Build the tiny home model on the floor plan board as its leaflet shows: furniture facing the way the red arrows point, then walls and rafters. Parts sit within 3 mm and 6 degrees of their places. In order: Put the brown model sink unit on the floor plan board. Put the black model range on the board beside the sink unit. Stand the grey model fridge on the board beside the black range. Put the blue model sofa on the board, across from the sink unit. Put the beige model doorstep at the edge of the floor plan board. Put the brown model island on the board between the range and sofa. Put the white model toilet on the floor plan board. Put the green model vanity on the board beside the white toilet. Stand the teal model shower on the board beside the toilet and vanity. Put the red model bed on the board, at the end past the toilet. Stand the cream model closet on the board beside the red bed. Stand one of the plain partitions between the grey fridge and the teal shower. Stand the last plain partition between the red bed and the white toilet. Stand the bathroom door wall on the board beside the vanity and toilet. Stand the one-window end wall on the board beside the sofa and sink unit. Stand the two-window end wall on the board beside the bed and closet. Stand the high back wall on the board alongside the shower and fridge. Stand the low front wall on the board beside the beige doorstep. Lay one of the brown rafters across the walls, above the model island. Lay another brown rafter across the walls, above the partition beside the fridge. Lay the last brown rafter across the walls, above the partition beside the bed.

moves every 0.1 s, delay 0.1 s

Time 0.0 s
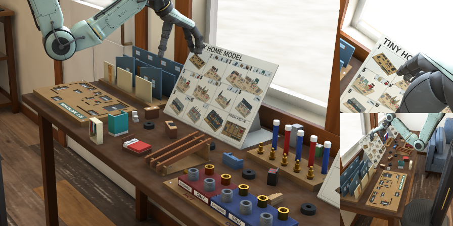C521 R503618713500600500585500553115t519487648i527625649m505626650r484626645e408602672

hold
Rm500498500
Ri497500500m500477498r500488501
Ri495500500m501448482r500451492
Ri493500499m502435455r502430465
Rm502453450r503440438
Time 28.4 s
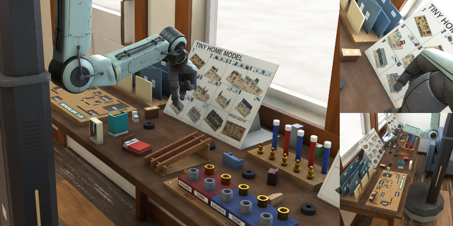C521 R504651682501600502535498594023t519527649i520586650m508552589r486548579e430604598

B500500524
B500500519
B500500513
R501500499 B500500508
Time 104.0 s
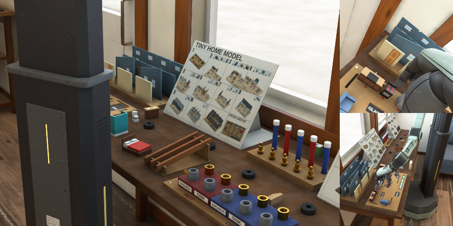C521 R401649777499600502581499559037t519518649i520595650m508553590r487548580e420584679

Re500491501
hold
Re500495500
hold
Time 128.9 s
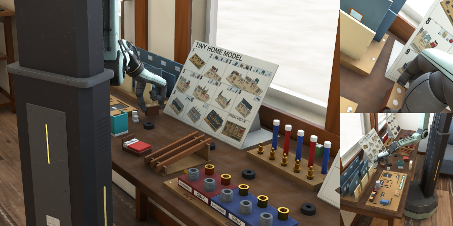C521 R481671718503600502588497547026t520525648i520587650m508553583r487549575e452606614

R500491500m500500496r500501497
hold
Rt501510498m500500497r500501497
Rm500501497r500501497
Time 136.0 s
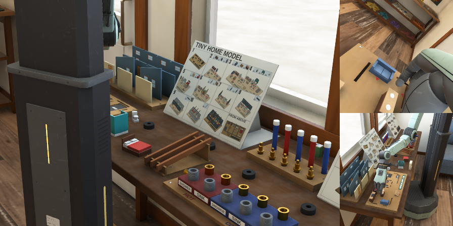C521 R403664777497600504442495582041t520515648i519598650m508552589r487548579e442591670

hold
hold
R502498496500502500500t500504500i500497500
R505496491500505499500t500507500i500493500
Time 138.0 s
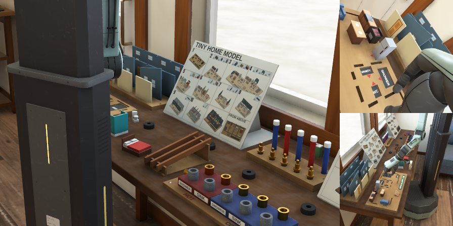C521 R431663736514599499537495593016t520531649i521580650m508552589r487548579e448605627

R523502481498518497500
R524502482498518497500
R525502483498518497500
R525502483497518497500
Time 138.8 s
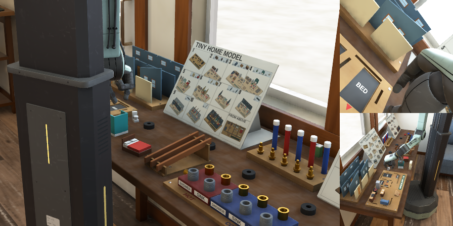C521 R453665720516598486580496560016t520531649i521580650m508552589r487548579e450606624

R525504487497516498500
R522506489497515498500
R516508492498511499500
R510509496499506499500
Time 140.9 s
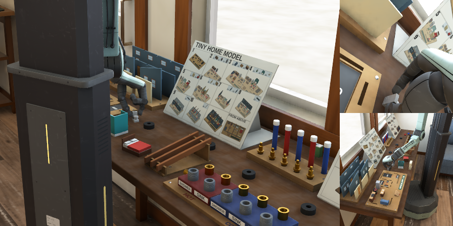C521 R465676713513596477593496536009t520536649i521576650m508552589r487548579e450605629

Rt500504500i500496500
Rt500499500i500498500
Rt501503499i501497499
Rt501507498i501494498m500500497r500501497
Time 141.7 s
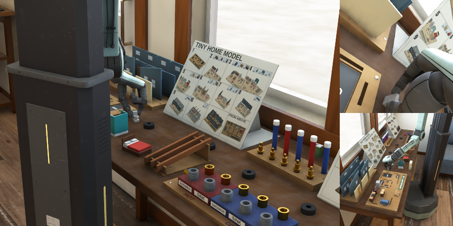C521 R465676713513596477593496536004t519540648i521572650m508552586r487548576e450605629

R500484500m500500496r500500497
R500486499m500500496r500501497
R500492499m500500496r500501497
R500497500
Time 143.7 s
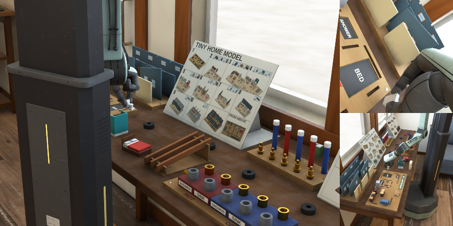C521 R458667719525596490549496587004t519540648i521572649m508554576r487552567e453606613

R493499504500482500500
R493499505500482501500
R493499505500481501500
R494499504501481501500
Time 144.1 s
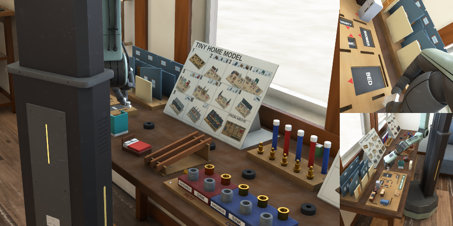C521 R455666721526596497525497597004t519540648i521572649m508554576r487552567e454605609

R493499504501482501500
R493499505500482500500
R494499505500481500500
R494499505500481501500
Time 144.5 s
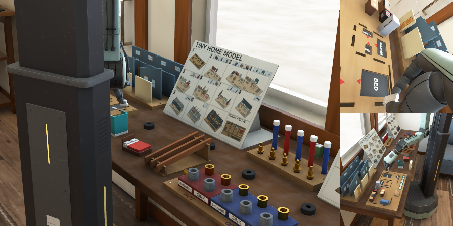C521 R451666724526596505493497600004t519540648i521572649m508554576r487552567e454605606

R494500504500482501500
R494500504500482500500
R494499505500481500500
R493499505500481501500
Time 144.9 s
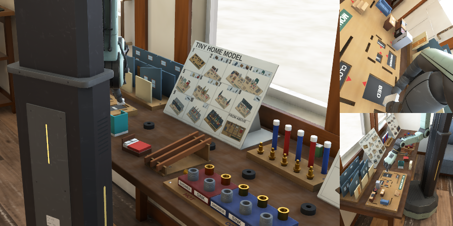C521 R448666726523596512465497593004t519540648i521572649m508554576r487552567e452605606

R494500505500481501500
R494500505500481500500
R494499505500481500500
R494499506500482500500
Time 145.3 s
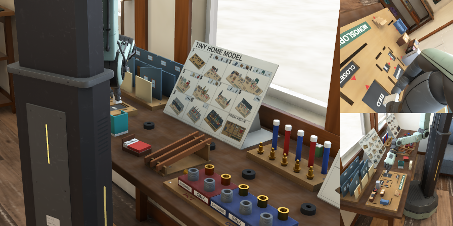C521 R445665729519596519439496579004t519540648i521572649m508554576r487552567e451605611

R494500505500482500500
R494500505499481500500
R494499505499481501500
R494499506499481501500
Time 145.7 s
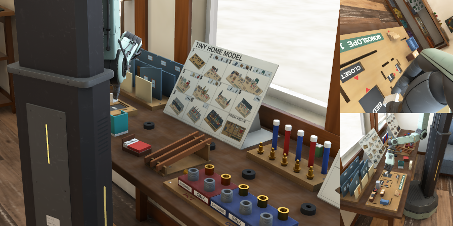C521 R442665731513596523419497558004t519540648i521572649m508554576r487552567e452606618

R494500506500482500500
R494500506500482500500
R494500505499481500500
R494500506499481500500
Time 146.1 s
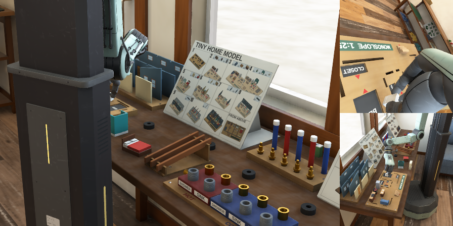C521 R439665734505596526405496532004t519540648i521572649m508554576r487552567e453605628

R494500506500482500500
R494500506500482500500
R494499505499481500500
R494499505499481500500
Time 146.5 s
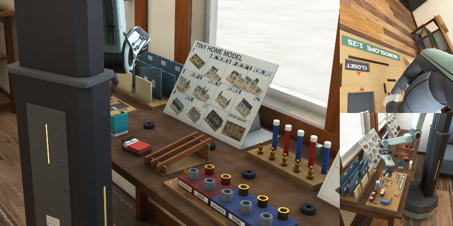C521 R436665736498596526400497504004t519540648i521572649m508554576r487552567e455604639

R494500506499482500500
R494500507499482500500
R494500506500482500500
R494500506500482500500
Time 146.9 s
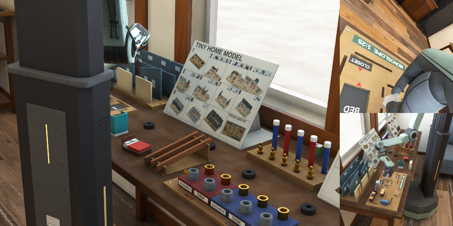C521 R433665739491597524403497475004t519540648i521572649m508554576r487552567e456600652

R494500506499482500500
R495502505499483500500
R496504505500485500500
R496507504500489500500
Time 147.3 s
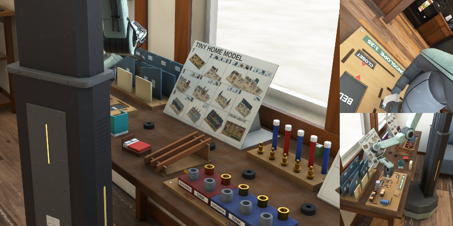C521 R430666741484597521413497450004t519540648i521572649m508554576r487552567e456595664

R497508502500493500500
R499505500
hold
R501500500
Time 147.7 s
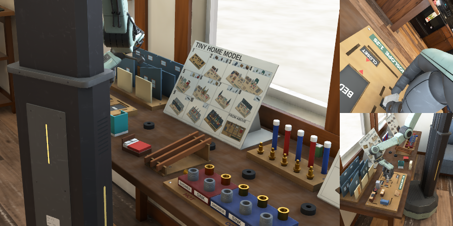C521 R429668742482597519418497443004t519540648i521572649m508554576r487552567e456592670

hold
R500501500500500499500
R498501501498501493500
R497502501497502488500
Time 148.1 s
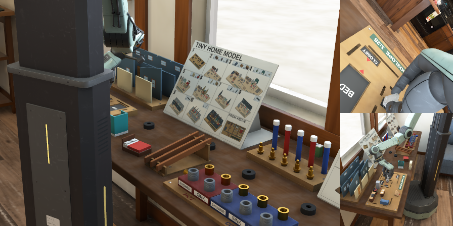C521 R429669742485597519418498443004t519540648i521572649m508554576r487552567e456592670

R497503501499501491500
R499504500
R498502500
R496500501
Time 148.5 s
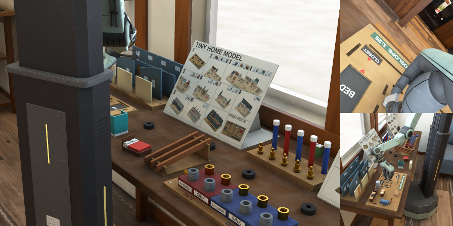C521 R429670742495598517417506444004t519540648i521572649m508554576r487552567e453592671

R496501501500500501500
R499501500500500504500
R503502499501500509500
R506504499502500512500
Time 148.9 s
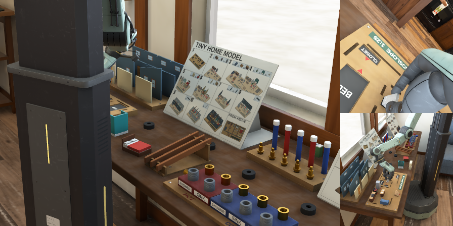C521 R428670743491598518417502444004t519540648i521572649m508554576r487552567e453591671

R506504499502500509500
R503502499
hold
R500501500
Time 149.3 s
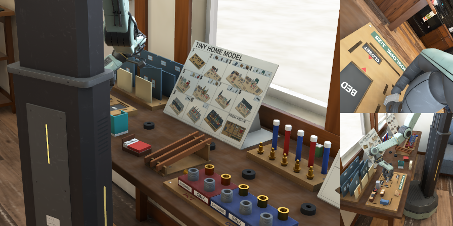C521 R429671742480596520417495444004t519540648i521572649m508554576r487552567e456591671

hold
hold
Rt501505499i500496499
Rt501500500i500499500
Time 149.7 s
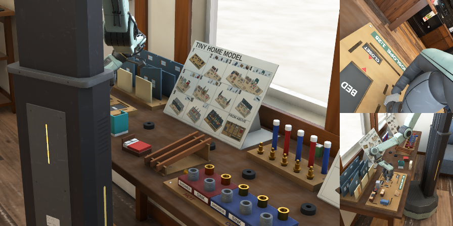C521 R429671742481596520417495444004t519540648i521572649m508554576r487552567e456591671

Rt500499500i500501500
Rt500499500
Rt500499500i500501500
Rt500499500i500501500
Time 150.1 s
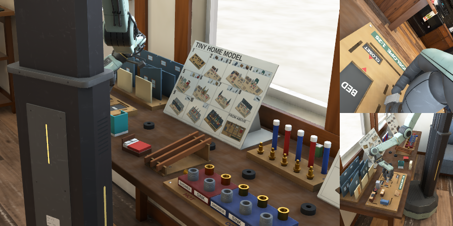C521 R429672742481596520417495444007t519538648i521574650m508554576r487552567e456591671

Rt500496500i499504500
hold
Rm500499503r500498503
Rt501498500i500502500m500497505r500497507
R500496500m500498509r500497508
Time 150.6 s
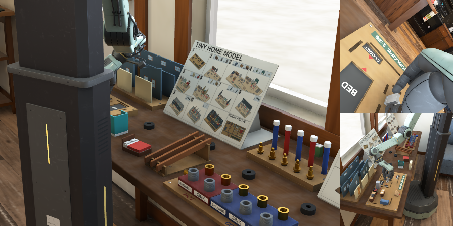C521 R429672742481596520417495444012t519534648i521578650m508554577r487552568e456591671

R500489500i500501500m500500505r500498508
R500485499t500499500m500500504
R500484499i500501500m500500503r500500503
R500488500m500499504r500500502
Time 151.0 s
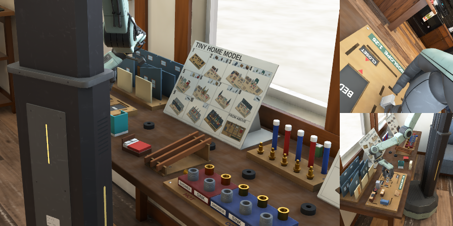C521 R429668742481596520417495444013t520533648i521579650m508552584r487548578e456592669

Rm499500503
Rm499501502
Rm500501502
R500499500m500501502
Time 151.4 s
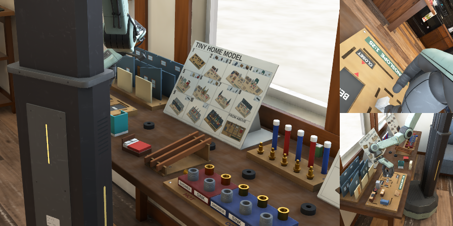C521 R429665742481596520417495444014t520533648i521580650m508551588r487548580e456593669

hold
hold
R502497498499502500500t500498500i499501500
R503492496499505499500
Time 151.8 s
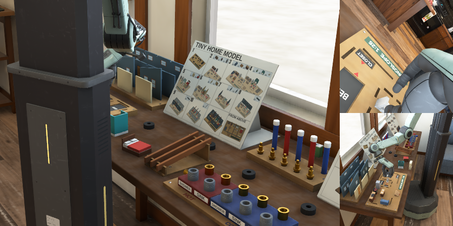C521 R429664742481596520417495444014t519533648i521580650m508552590r487548580e456593669

R505486492498509499500
R507482488498513499500
R508478487498515499500
R509476486497516500500
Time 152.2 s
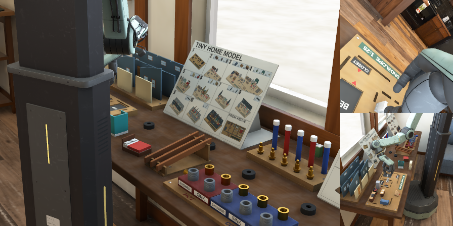C521 R432659739485597520410495456017t519531648i520581650m508552590r487548580e457596661

R509475485496517500500
R509476486496517500500
R509476486496517500500
R509476486496516500500
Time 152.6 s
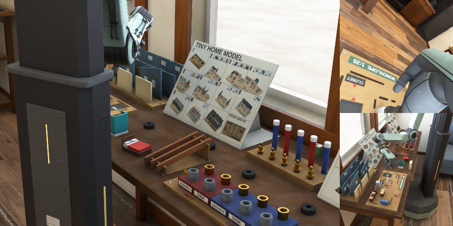C521 R436648733490598518402494480017t519531648i520581650m508552590r487548580e457601649

R509477487497515500500
R507480488497514500500
R505485491498510501500
R504490495499506501500
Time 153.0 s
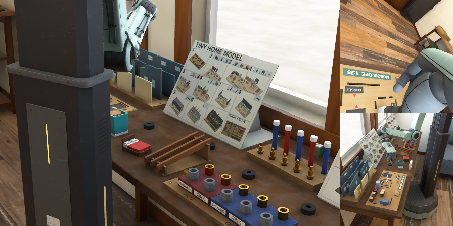C521 R440637727494599515400494504017t519531648i520581650m508552590r487548580e456603640

R502496498499503500500
hold
hold
hold
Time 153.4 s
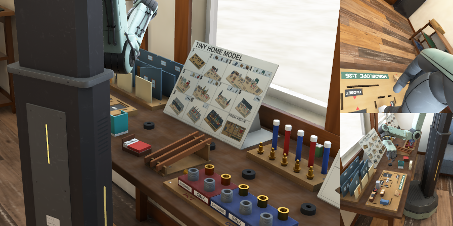C521 R441635725495599515401493510017t519531648i520581650m508552590r487548580e456604638

hold
B500500497
B500500490
B500500482
B500500475
